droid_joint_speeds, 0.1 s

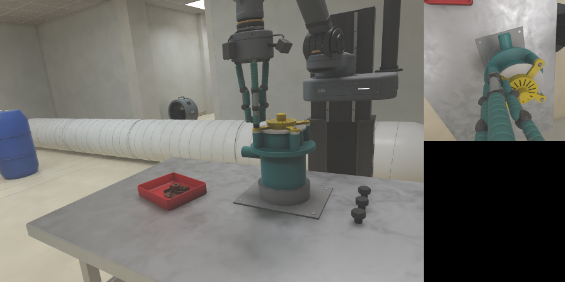R joints 2 12 26 102 -16 62 30, 569 -96 989, 0 0 -100, -88 -48 0, 25. Torso joints 777. Camera 1204 192 1104, -81 -54 -23, -54 84 -9

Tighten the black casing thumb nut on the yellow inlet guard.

[-0.30, 0.42, 0.03, -0.06, -0.01, 0.02, 2.03, 0.87, 0.000]
